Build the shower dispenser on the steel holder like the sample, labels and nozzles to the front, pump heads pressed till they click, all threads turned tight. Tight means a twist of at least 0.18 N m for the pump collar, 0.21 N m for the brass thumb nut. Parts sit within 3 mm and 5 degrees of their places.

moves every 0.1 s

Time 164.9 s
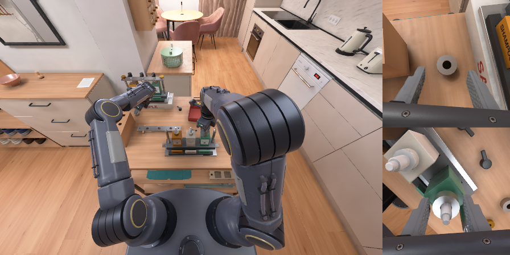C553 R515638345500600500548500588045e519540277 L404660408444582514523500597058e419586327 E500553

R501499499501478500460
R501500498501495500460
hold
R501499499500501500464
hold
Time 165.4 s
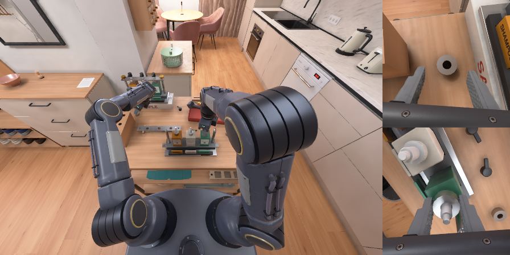C553 R515638345500600501539499592035e522539278 L404660408444582513523500597058e419586327 E500553

R501499499500513500500
R501500499500535500500e480507498
R500500499500550500500
R500500499500554500500
R500500499500554500500e472512497
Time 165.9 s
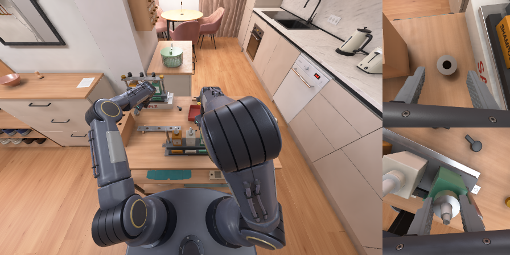C553 R515638345501600500592499540035e513542276 L404660408444582513523500597058e419586327 E500553

R500500499500554501500
R500500499500555501500e472515498
R500500499500555501500
R500500499500555501500
R500500499500555501500e475519500
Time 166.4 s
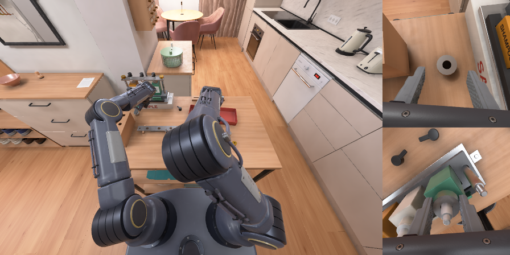C553 R515639345500600500581500441035e499550274 L404660408444582513523500597058e419586327 E500553

R500500499501555501500
R500500499501555500500
R501500499501555500500e478521502
R501500499501555501500
R501500499501555501500e481522503
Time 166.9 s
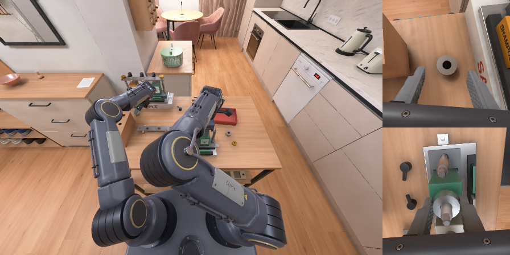C553 R515639345500600500490500400035e487561274 L404660408444582513523500597058e419586327 E500553

R501500499501555500500
R501500499500554500500
R501500499500554500500e486522505
R501500499501556500500
R501500499501556500500
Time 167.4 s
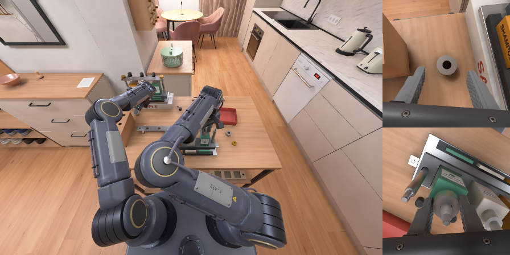C553 R515639345500600500409500458035e478573276 L404660408444582513523500597058e419586327 E500553

R501500499500543500500e491517505
R501500500500520500500
hold
hold
R501500499500500500510
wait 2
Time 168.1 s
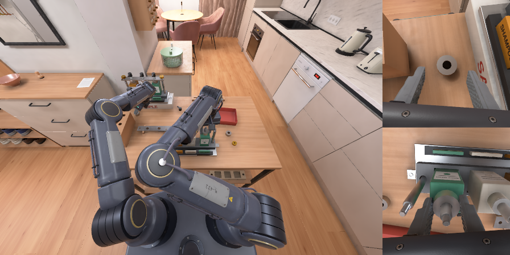C553 R515639345500600500401500485035e476577277 L404660408444582513523500597058e419587328 E500553

hold
hold
hold
R502499499501496500500
R502499499500475500500
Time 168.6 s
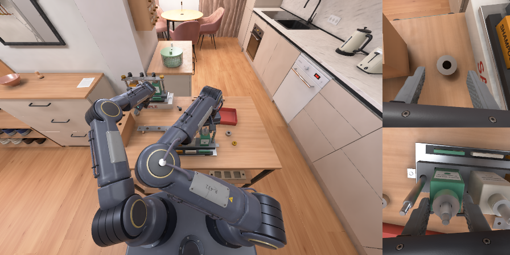C553 R515639345500600500402500478045e476577277 L404660408444582513523500597058e419586327 E500553

R501499499500453500500e509484498
R501499499500443500500
R501500498500442500500
R501499499500442500500e515479498
R501499499500442500500
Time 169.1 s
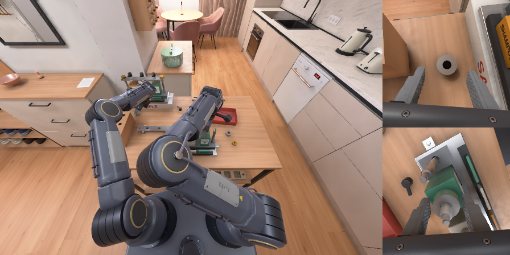C553 R515639345500600500472500404045e483566275 L404660408444582513523500597058e419586327 E500553

R501499499500443500500e517480499
R501499499500442500500
R501500499500441500500e521479501
R501500499500441500500
R501499499500442500500e523481502
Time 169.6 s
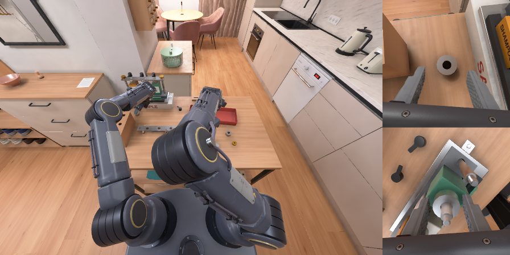C553 R515639345500600500573500432045e494554274 L404660408444582513523500597058e419586327 E500553

R501499499500442500500
R501499499500442500500
R501499499500442500500e526485504
R501499499500442500500
R501500499500446500460
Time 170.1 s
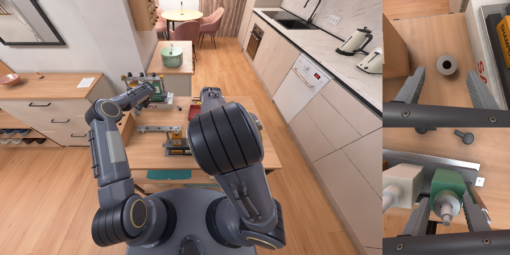C553 R515639345500600500594500534045e509544275 L404660408444582513523500597058e419586327 E500553

R501499499500466500460
R501499499500488500460
R501499498500498500460
hold
hold
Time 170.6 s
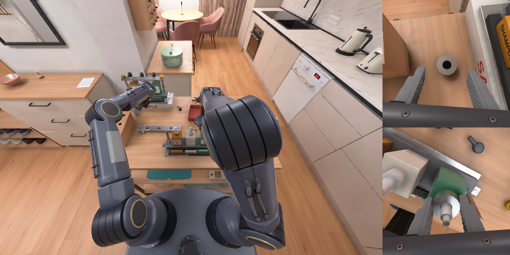C553 R515639345500600500585500552035e514542276 L404660408444582513523500597058e419586327 E500553

R501499499500504500500e493503501
R501500499500522500500e485507499
R500500499500541500500
R500500499500550500500
R500500499500552500500e473515498
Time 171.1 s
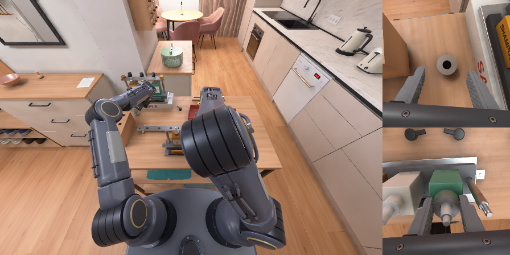C553 R515639345500600500600500494035e506546275 L404660408444582513523500597058e419586327 E500553

R500500499501551500500
R500500499501552500500e474517499
R500500499500551501500
R501500499500551501500e478519501
R501500499501551500500
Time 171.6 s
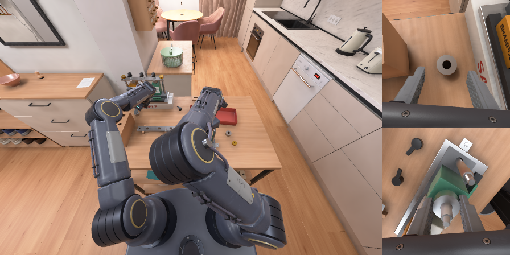C553 R515639345500600500550500414035e493555274 L404660408444582513523500597058e419586327 E500553

R501500499501552500500
R500500499501550500500e481520503
R501500499500550500500
R501500499500551500500e484521504
R501500499501551500500
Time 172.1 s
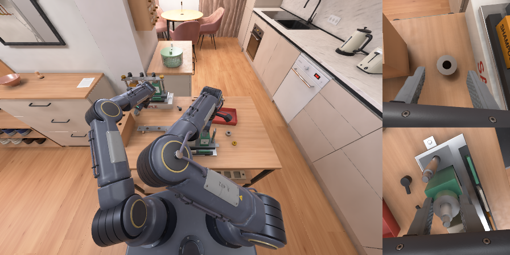C553 R515640345500600500457500410035e483566275 L404660408444582513523500597058e419586327 E500553

R501500499501544500500
R501500499500535500500e491515504
R501500499500532500500
R501500499500530500500
R501500499500521500500
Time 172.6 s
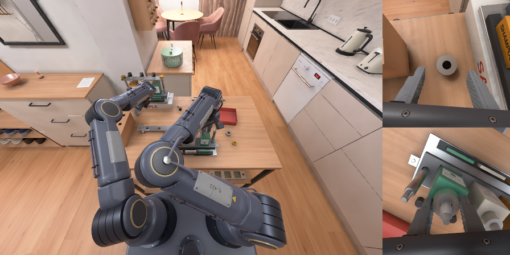C553 R515639345500600500413501451035e478573276 L404660408444582513523500597058e419586327 E500553

hold
hold
hold
R501499498500501501510
hold
hold
